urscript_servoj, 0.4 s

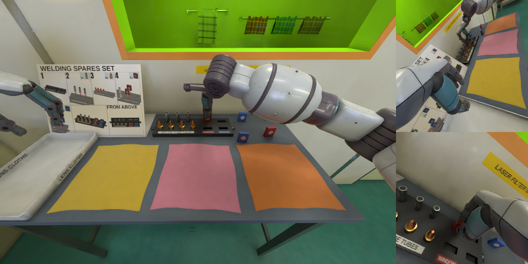R joints 117 36 -73 111 46 -88 69, 805 -41 68, 8 0 -100, 100 0 8, 9, tips 22 42 153, 30 71 154, 6 72 154. L joints 116 94 -59 117 115 -73 -24, 567 447 182, 0 0 -100, -66 75 0, 50, tips 21 -23 153, 30 -93 155, 5 -93 154. Torso joints 244. Base. Head 0 40. Camera 274 0 400, 77 0 -64, 0 -100 0
servoj([2.0400, 0.6272, -1.2728, 1.9290, 0.7967, -1.5404, 1.1993]) # right
rq_move(235) # right
set_thumb([0.022, 0.042, 0.153]) # right
set_index([0.030, 0.071, 0.154]) # right
set_middle([0.006, 0.072, 0.154]) # right
servoj([2.0306, 1.6364, -1.0284, 2.0377, 2.0004, -1.2769, -0.4173]) # left
rq_move(148) # left
set_thumb([0.021, -0.023, 0.153]) # left
set_index([0.030, -0.093, 0.155]) # left
set_middle([0.005, -0.093, 0.154]) # left
set_torso([0.244])
set_base([0.000, 0.000, 0.0000])
set_head([0.0016, 0.6997])

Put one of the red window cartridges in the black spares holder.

servoj([2.0368, 0.6310, -1.2910, 1.9299, 0.7876, -1.5248, 1.2099]) # right
rq_move(255) # right
set_thumb([0.022, 0.053, 0.149]) # right
set_index([0.030, 0.064, 0.152]) # right
set_middle([0.006, 0.067, 0.152]) # right
